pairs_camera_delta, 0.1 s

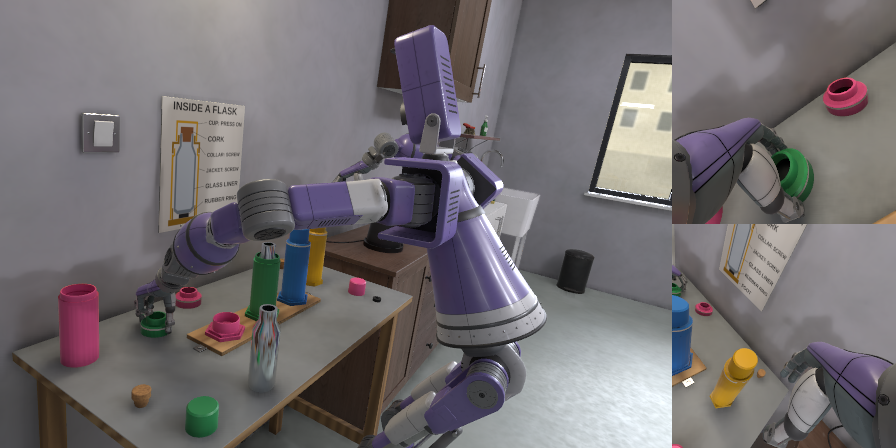R 38 -89 1489, -12 96 24, -96 -18 21, 70, tips 15 4 124, 23 89 126, 6 89 126, -10 40 66. L -441 242 1063, -12 96 25, 85 23 -47, 70, tips 15 -6 125, 24 -91 126, 6 -92 125, -10 -40 65. Base. Camera 571, 13 -96 -24

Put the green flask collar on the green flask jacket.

R: position x=+0 y=+0 z=+0 grip=-1 thumb thumb_x=+0 thumb_y=+0 thumb_z=+0 index index_x=+0 index_y=+0 index_z=+0 middle middle_x=+0 middle_y=+0 middle_z=+0 ring ring_x=+0 ring_y=+0 ring_z=+0 | L: position x=-1 y=+5 z=+1 rotation rx=+0.0 ry=-0.1 rz=+0.1 grip=-5 thumb thumb_x=+0 thumb_y=-2 thumb_z=+0 index index_x=+0 index_y=+3 index_z=+0 middle middle_x=+0 middle_y=+5 middle_z=+0 ring ring_x=+0 ring_y=-1 ring_z=+0
